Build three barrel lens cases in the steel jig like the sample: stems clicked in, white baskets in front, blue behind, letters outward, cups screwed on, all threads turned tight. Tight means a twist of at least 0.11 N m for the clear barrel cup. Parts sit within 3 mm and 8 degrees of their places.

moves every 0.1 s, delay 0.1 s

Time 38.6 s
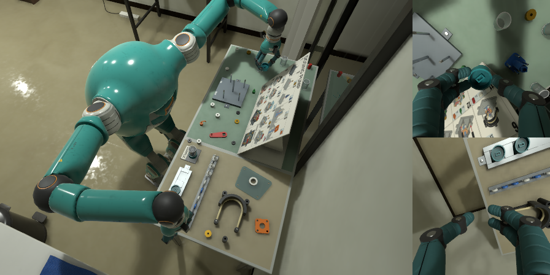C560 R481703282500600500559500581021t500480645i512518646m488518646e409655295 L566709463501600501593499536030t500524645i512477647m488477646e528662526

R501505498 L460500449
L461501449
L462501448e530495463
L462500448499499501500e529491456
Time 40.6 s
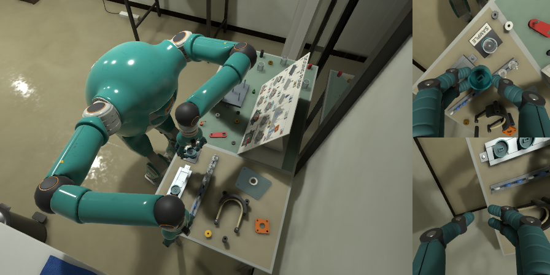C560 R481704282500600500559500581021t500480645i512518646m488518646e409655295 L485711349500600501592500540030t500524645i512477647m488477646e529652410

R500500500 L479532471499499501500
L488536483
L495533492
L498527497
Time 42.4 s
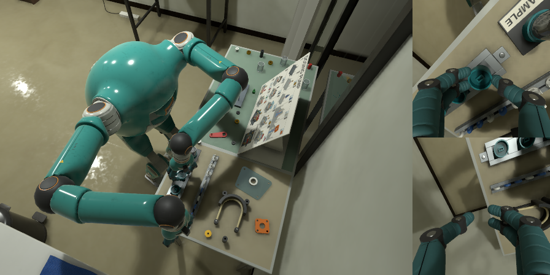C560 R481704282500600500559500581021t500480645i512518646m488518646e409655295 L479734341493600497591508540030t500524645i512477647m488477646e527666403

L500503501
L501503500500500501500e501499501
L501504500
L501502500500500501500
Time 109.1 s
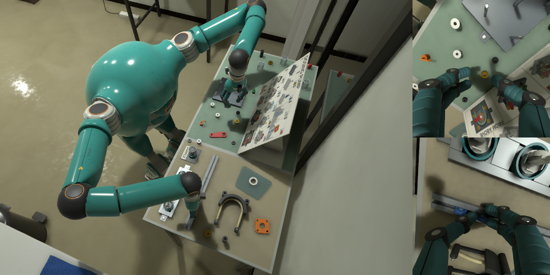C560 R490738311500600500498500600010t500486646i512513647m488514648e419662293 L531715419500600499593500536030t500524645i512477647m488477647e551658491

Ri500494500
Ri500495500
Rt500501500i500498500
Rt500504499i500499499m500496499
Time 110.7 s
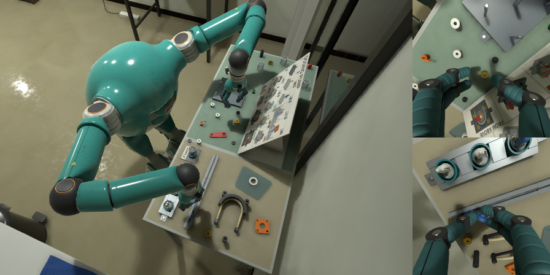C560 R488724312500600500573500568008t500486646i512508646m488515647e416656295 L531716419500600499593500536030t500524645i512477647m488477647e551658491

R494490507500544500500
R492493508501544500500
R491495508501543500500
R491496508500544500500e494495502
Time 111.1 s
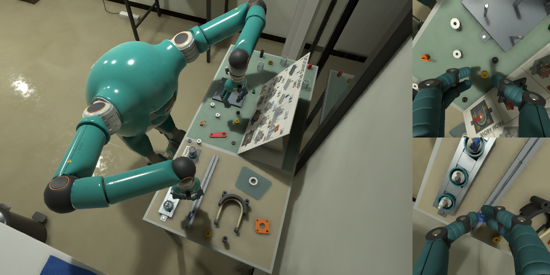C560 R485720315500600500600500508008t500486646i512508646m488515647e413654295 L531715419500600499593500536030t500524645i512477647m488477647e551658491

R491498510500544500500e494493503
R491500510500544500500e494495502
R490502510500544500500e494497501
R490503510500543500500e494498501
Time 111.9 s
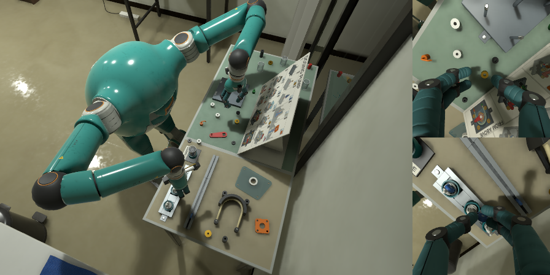C560 R477722324500600501537500407008t500486646i512508646m488515647e408652296 L531715419500600499593500536030t500524645i512477647m488477647e551658491

R497511504500523500500
R498511502500518500500
R499509501500511500500
R499507500500506500500
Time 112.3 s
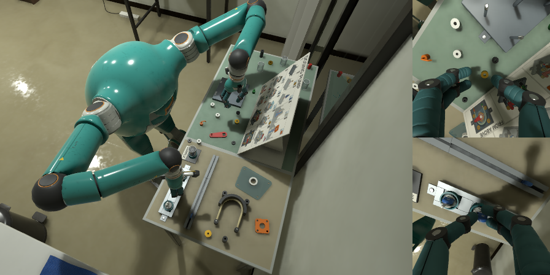C560 R475727325500600500506500400008t500486646i512508646m488515647e408653296 L531715419500600499593500536030t500524645i512477647m488477647e551658491

Rm500497500
hold
hold
Rm500497499
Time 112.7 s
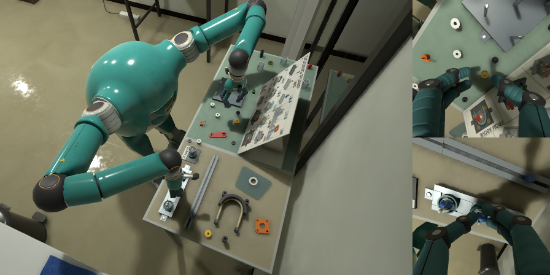C560 R475728325500600500502500400008t500486646i512508646m488515647e408653296 L531715419500600499593500536030t500524645i512477647m488477647e551658491

hold
hold
R500502502499498502500
R500504503497497504500
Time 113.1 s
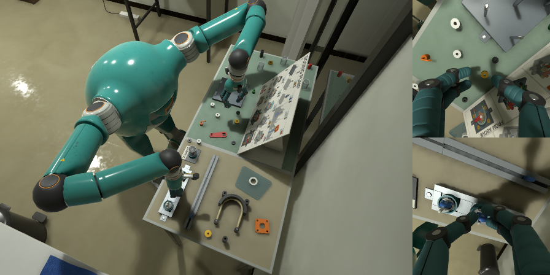C560 R475728325500600500503500400008t500486646i512508646m488515647e409653296 L531715419500600499593500536030t500524645i512477647m488477647e551658491

R499505502498498505500
R499505501500499504500
R499504501501499503500
R499503501
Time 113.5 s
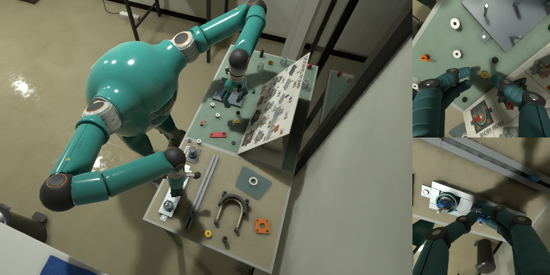C560 R475730326494600498506499400008t500486646i512508646m488515647e414653296 L531715419500600499593500536030t500524645i512477647m488477647e551658491

R499503500
R500503500
R500503500499500498500
R499502500499501496500
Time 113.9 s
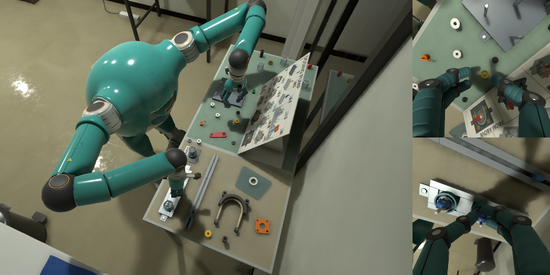C560 R474732326493600498506499400008t500486646i512508646m488515647e414654296 L531715419500600499593500536030t500524645i512477647m488477647e551658491

R499502500499502496500
R499502500499502497500
hold
hold
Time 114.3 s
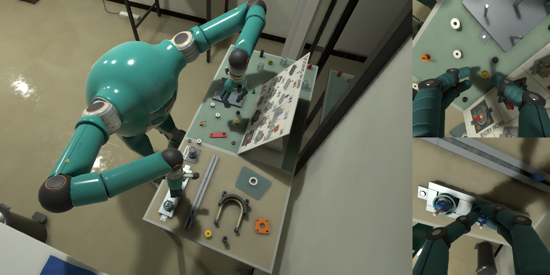C560 R474733326498600497504497400008t500486646i512508646m488515647e411654295 L531715419500600499593500536030t500524645i512477647m488477647e551658491

hold
Rt500501500m500499499
Rt500501500m500499500
Rt500498500i500502500m500501500
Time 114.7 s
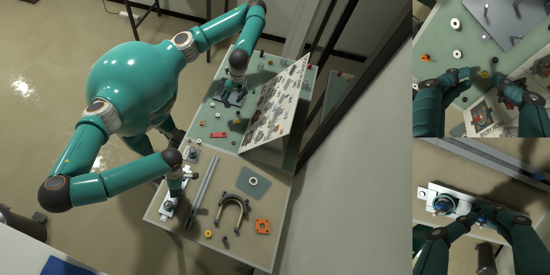C560 R474733326498600497504497400008t500486646i512508646m488515647e411654295 L531715419500600499593500536030t500524645i512477647m488477647e551658491

R500499500t500497500i500503500m500503500
Rt500496500i500504500m500504500
R500497500t500498500i500505500m500502500
R500491500i500505501m500499500
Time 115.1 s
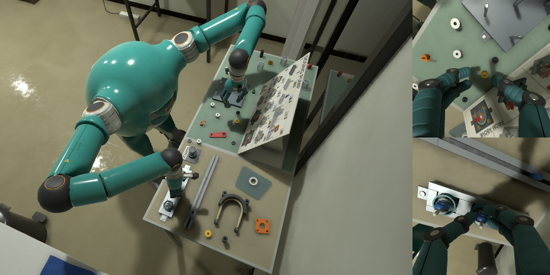C560 R474732326498600497504497400015t500483646i512512646m488518647e411654295 L531715419500600499593500536030t500524645i512477647m488477647e551658491

R501484500500499500500i500504500m500498499e497492503
R502482497500492500500
R503482494500482500500
R505488490500471500500i500501500
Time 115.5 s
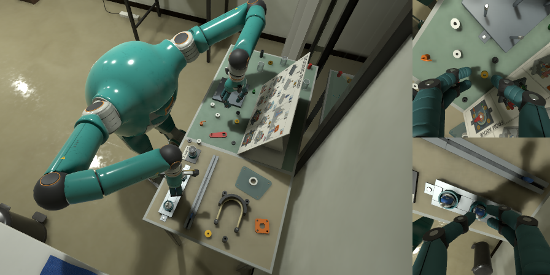C560 R475725325499600497517497401016t500483646i512515646m488516647e409652296 L531715419500600499593500536030t500524645i512477647m488477647e551658491

R507494486500462500500
R507498486500458500500e497502499
R506499487500457500500e499501500
R507499488501457500500
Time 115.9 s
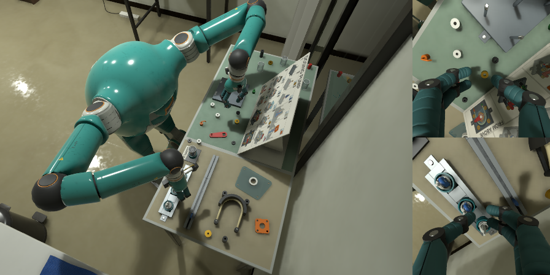C560 R478723319501600497570497429016t500483646i512516646m488516646e408653296 L531715419500600499593500536030t500524645i512477647m488477647e551658491

R506500488501456501500
R506500488500456501500
R506500489500456500500
R506500490500456500500e502500500
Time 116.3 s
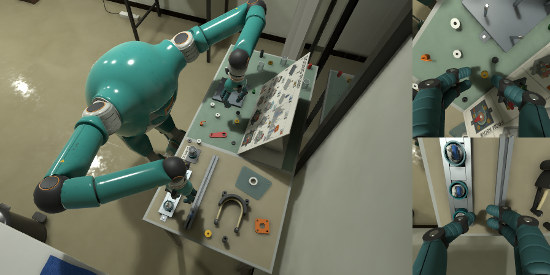C560 R481723314501600499599498487016t500483646i512516646m488516646e408655295 L531716419500600499593500536030t500524645i512477647m488477647e551658491

R506500489500456500500
R506500489500457500500
R505501489500457501500
R506502489500456501500
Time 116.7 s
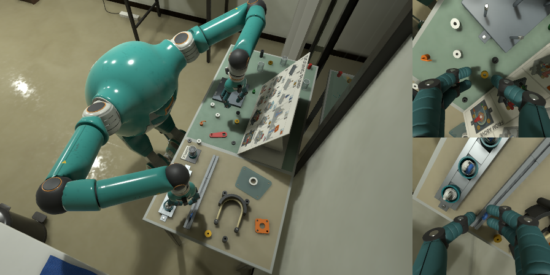C560 R483723309501600500587499550016t500483646i512516646m488516646e410656294 L531715419500600499593500536030t500524645i512477647m488477647e551658491

R506504489500456500500e505503499
R506506490499458500500e505500500
R505508491499461500500
R504510493499465500500
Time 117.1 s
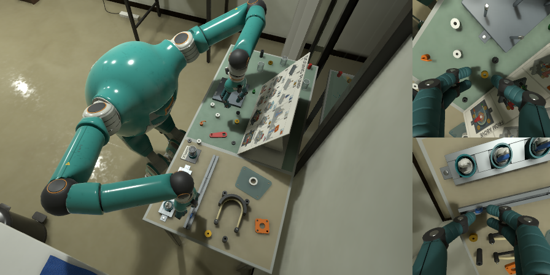C560 R486726305500600500540499592016t500483646i512516646m488516646e412657294 L531716419500600499593500536030t500524645i512477647m488477647e551658491

R503511495500470500500
R502511497500477500500
R501510498499483500500
R500508499499488500500
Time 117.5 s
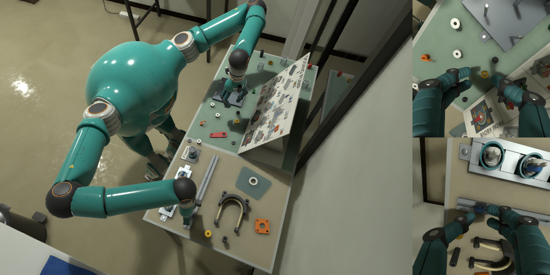C560 R487730303500600500504500600016t500483646i512516646m488516646e414660293 L531715419500600499593500536030t500524645i512477647m488477647e551658491

R501506500500493500500
hold
R500501500
hold
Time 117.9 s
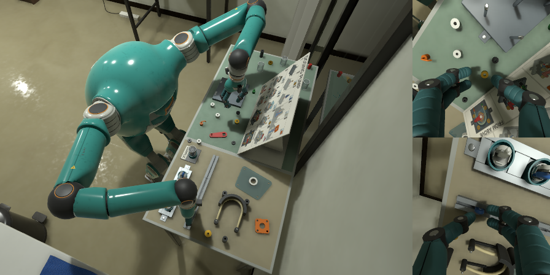C560 R487732303500600500498500600016t500483646i512516646m488516646e414661293 L531715419500600499593500536030t500524645i512477647m488477647e551658491

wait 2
R500505499
R499510497500499500500
R499513497
R500512498
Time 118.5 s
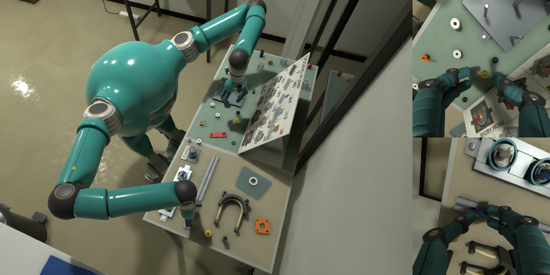C560 R486735302500600500497500600016t500483646i512516646m488516646e414662293 L531715419500600499593500536030t500524645i512477647m488477647e551658491

R500510500
R500506500e500499500
Re501497501
hold
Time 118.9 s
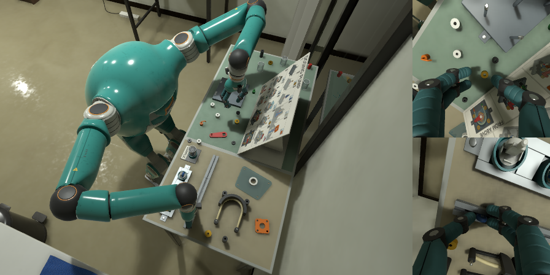C560 R486738302500600500497500600016t500483646i512516646m488516646e415662293 L531715419500600499593500536030t500524645i512477647m488477647e551658491

hold
hold
Rt500504500i500497500m500496500
Rt500505500i500496500m500495500
Rt500505500i500496500
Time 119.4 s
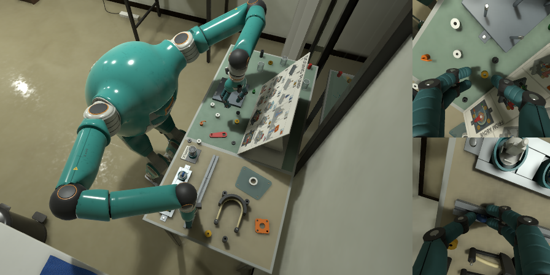C560 R486738302500600500497500600012t500485646i512514646m488514647e415662293 L531715419500600499593500536030t500524645i512477647m488477647e551658491

Rt500501500i500496500m500500499
Rt500500499i500496500m500500499
Ri500496500
Ri500495500
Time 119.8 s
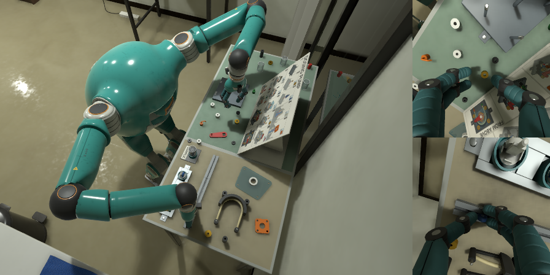C560 R486738302500600500497500600010t500485645i512509646m488515646e415662293 L531715419500600499593500536030t500524645i512477647m488477647e551658491

Ri500495500m500500501
Ri500500499m500499500
Rt500503499i500500499m500498499
R500501500
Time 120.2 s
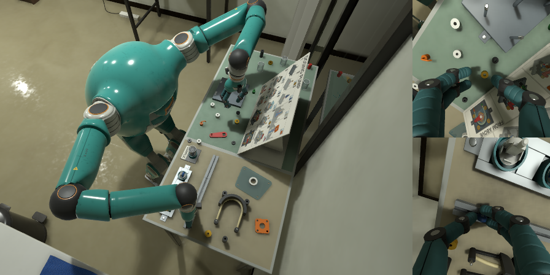C560 R486738302500600500497500600008t500485645i512507646m488515647e415662293 L531715419500600499593500536030t500524645i512477647m488477647e551658491

Rt500504499i500499500m500498499
Rt500503499
hold
Rm500497499
R500499500t500502500m500498500
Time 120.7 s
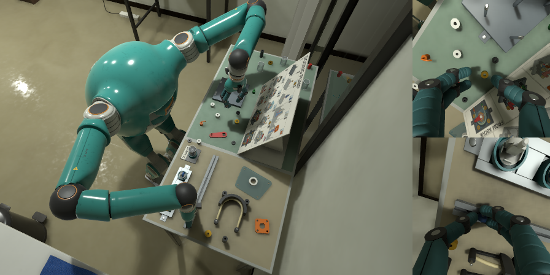C560 R486738302500600500497500600007t500486645i512506646m488515646e415662293 L531715419500600499593500536030t500524645i512477647m488477647e551658491

R500494500t500501500i500501500
R500488500500503500500
R500485500500511500500
R500484500500521500500
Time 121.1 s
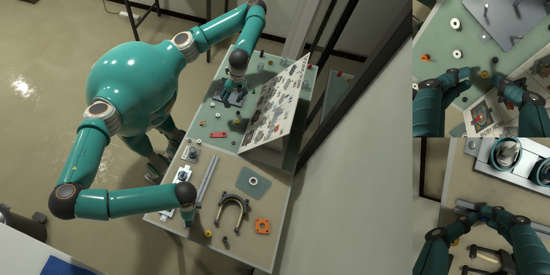C560 R486734302500600500505500600007t500486645i512507646m488515647e414661293 L531715419500600499593500536030t500524645i512477647m488477647e551658491

R499483501500530500500
R497483501500537500500
R497484502500541500500e496490503
R496485502500543500500
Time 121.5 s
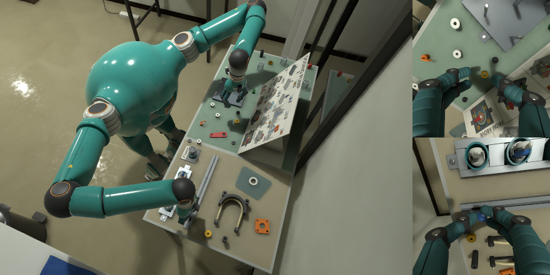C560 R485727302500600500555500584008t500486645i512507646m488515647e412658294 L531715419500600499593500536030t500524645i512477647m488477647e551658491

R495487502500543500500
R494489502500543501500
R493490504500543501500
R491492505500544500500e491495502
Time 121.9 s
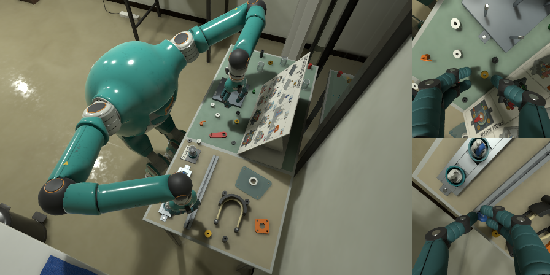C560 R483722304500600500594501533008t500486645i512507646m488515647e410656294 L531716419500600499593500536030t500524645i512477647m488477647e551658491

R489494505500544500500e489495502
R489496505500544500500e490496502
R489499506500543500500
R488500506500543500500
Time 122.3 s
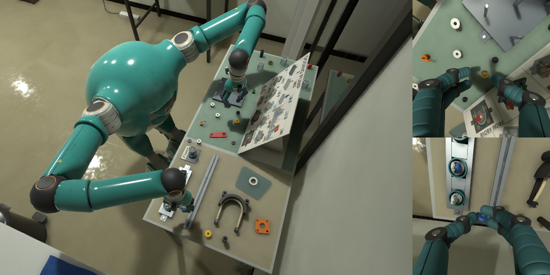C560 R478720306500600500595500468008t500486645i512507646m488515647e405655295 L531716419500600499593500536030t500524645i512477647m488477647e551658491

R488501505500544500500
R488503505501544500500
R488506506501542500500
R489508505500539500500e490499502
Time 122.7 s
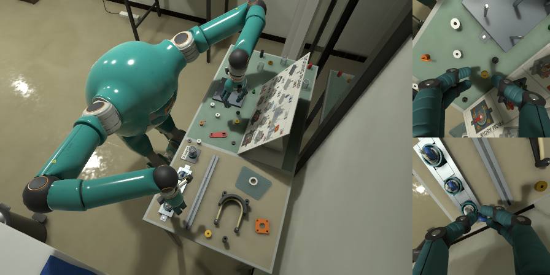C560 R473721309500600501556501417008t500486645i512507646m488515647e400656295 L531715419500600499593500536030t500524645i512477647m488477647e551658491

R491510504500534500500
R494510503500529500500
R496511502500523500500
R498510501500518500500
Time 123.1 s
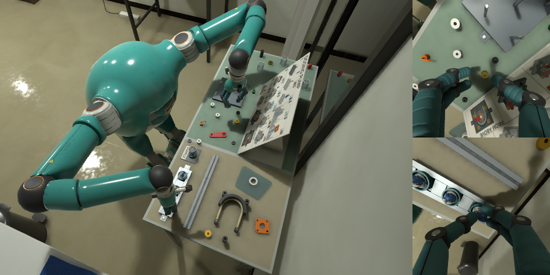C560 R470726310500600500514500401008t500486645i512507646m488515647e397656296 L531715419500600499593500536030t500524645i512477647m488477647e551658491

R499509501500512500500
R500507500500506500500
Rt500501500
R500501500
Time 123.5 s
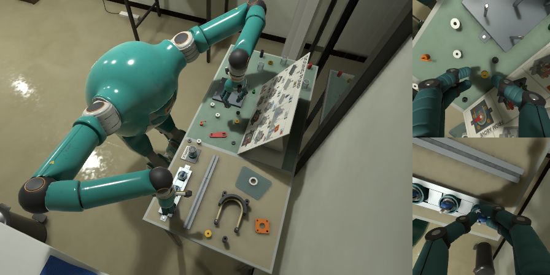C560 R469728310500600500502500400008t500486645i512507646m488515647e398657295 L531715419500600499593500536030t500524645i512477647m488477647e551658491

R500500500500500500500
hold
hold
R499502501500499501500
R498504502501497502500
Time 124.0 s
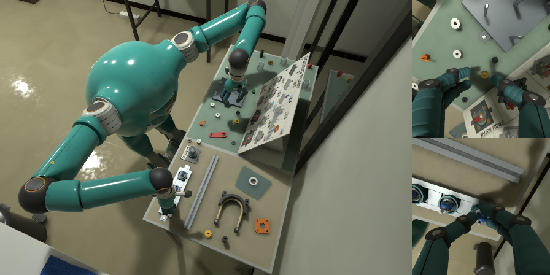C560 R469729310500600500502500400008t500486646i512507646m488515647e398657295 L531715419500600499593500536030t500524645i512477647m488477647e551658491

R498505502501497503500
R499504501501499503500
R499504500501500503500
R499503500
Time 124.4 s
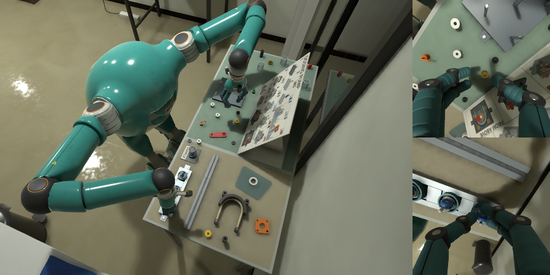C560 R469730311496600502505502400008t500486646i512507646m488515647e400657295 L531715419500600499593500536030t500524645i512477647m488477647e551658491

R499503500
R500503500
R500503500499500498500
R499503501499500497500
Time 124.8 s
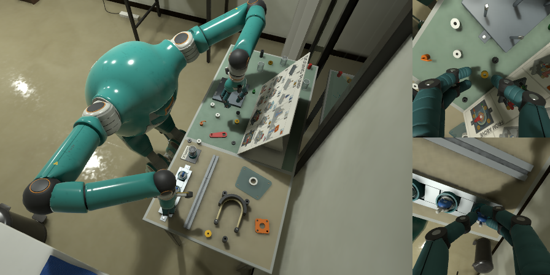C560 R468732311495600502505502400008t500486646i512507646m488515647e400658295 L531715419500600499593500536030t500524645i512477647m488477647e551658491

R499502501499502496500
R499502500499503496500
R500501500499502498500
hold
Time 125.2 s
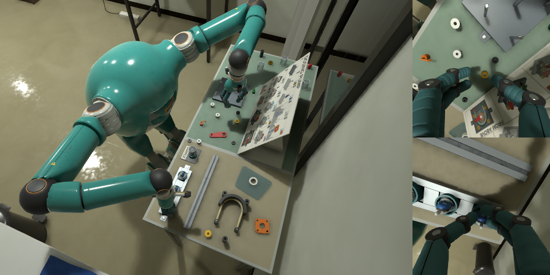C560 R468733311500600500502500400008t500486646i512507646m488515647e397658295 L531715419500600499593500536030t500524645i512477647m488477647e551658491

R500500500
hold
hold
Rt500501500m500499500
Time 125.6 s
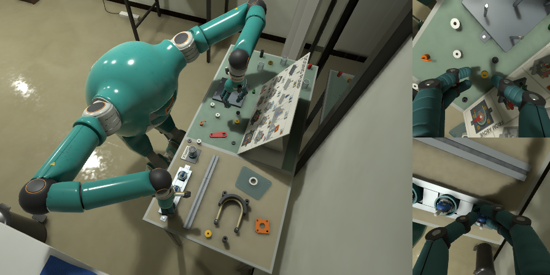C560 R468733311500600500502500400008t500486646i512507646m488515647e397658295 L531715419500600499593500536030t500524645i512477647m488477647e551658491

Rt500501500m500499500
Rt500498500i500502500m500502500
R500499500t500497500i500503500m500503500
Rt500496500i500504500m500503500
R500497500t500498500i500506501
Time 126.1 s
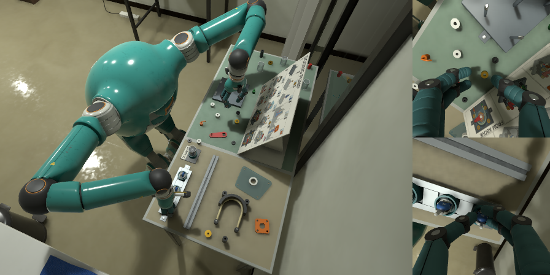C560 R468733311500600500502500400012t500484646i512509646m488517647e397658295 L531715419500600499593500536030t500524645i512477647m488477647e551658491

R500491500i500506501m500499500
R500484500
R500480500i500503500
R500480500i500502500
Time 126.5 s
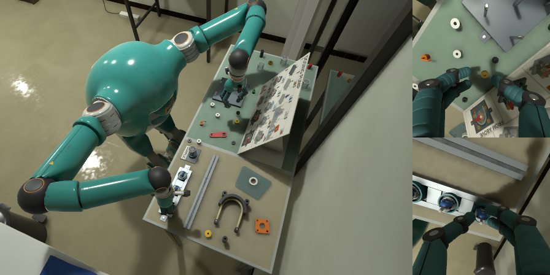C560 R468728311500600500502500400016t500482646i512514647m488517647e396657296 L531715419500600499593500536030t500524645i512477647m488477647e551658491

R500484500
R500489500
hold
R500499500
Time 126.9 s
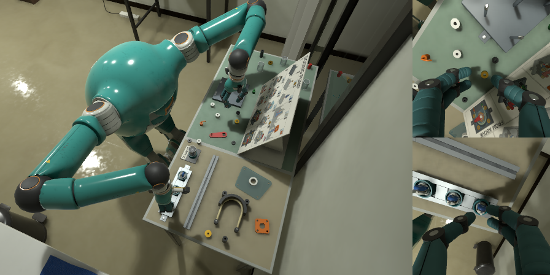C560 R468721311500600500502500400017t500482646i512516646m488516647e395657296 L531715419500600499593500536030t500524645i512477647m488477647e551658491

hold
R500500500
hold
Rt500492503i500508503m500508503
Rt500474505i500526505m500526505
Rt500455503i500546503m500543503
Rt500452497i500548498m500544498
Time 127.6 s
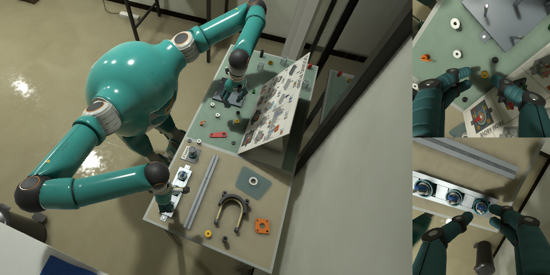C560 R468721311500600500502500400047t500467650i512531651m488532651e395657296 L531715419500600499593500536030t500524645i512477647m488477647e551658491

Ri500535495m500534495
Rt500483495m500519495
Rm500509497
hold
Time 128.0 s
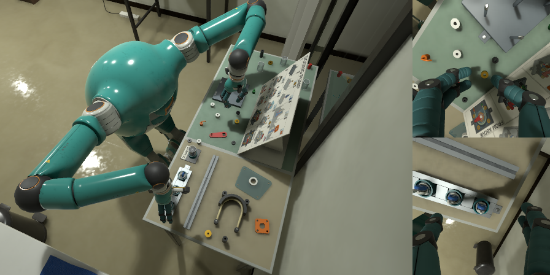C560 R468721311500600500502500400126t500426646i512573648m488572648e395657296 L531715419500600499593500536030t500524645i512477647m488477647e551658491

R501499501t500503499i500496499m500497499 L501499501
R503496504500497500500t500512500i500488500m500489500 L504495505
R507492508500494500500t500512500m500489500 L508491511
R513491514500490500500t500511499i500490499m500489499e517489501 L516492521
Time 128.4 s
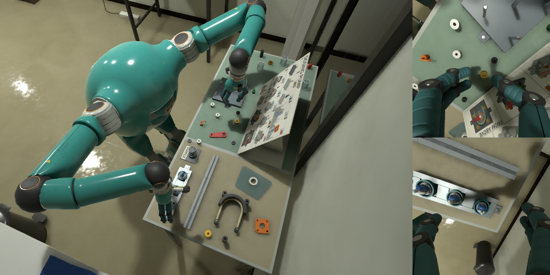C560 R469720312500600500505500400115t500433646i512565647m488566647e397656296 L532714420500600500593500536030t500524645i512477647m488477647e550658495

R519492520500486500500t500507499i500490499m500490499 L524495530
R524494526500481500500t500506500i500490500m500489500 L527498535501500500500
R527496529500476500500t500505500i500489500m500488500 L525501535
R529497530500471500500t500506500i500488498m500487497 L522504529
